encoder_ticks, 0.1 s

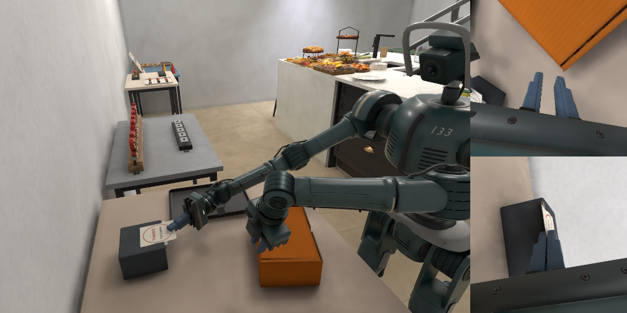R joints 60 14 -41 23 -35 23 -16, 801 -207 87, 90 42 -10, 10 4 99, 0. L joints 97 6 -104 42 -60 73 39, 624 16 147, 4 -34 -94, -11 93 -35, 18. Torso joints 502. Base. Camera 878 512 657, -33 -84 -44, -92 38 -3
2736,2205,1583,2314,1655,2314,1861,0,3150,2118,870,2528,1363,2882,2486,18,502,0,0,2048

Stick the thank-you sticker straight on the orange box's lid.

2732,2232,1548,2371,1644,2284,1915,0,3153,2118,868,2537,1360,2881,2489,25,502,0,0,2048
